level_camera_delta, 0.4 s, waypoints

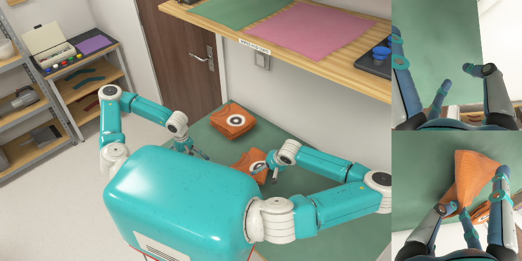R 162 1008 827, -24 85 47, -38 -53 76, 0, tips 0 -4 125, 81 0 120, 0 8 128, -82 0 119. L -177 998 908, 3 100 7, -36 7 -93, 30, tips 0 22 123, 96 0 109, 0 -22 124, -96 0 108. Base. Camera 1895, -10 68 73, 99 14 0

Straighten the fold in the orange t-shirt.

R458364574514517505500t500524483i504500497m500461471r497500498 L500500500500500500499t500500500i500500500m500499499r501500500 B500500500
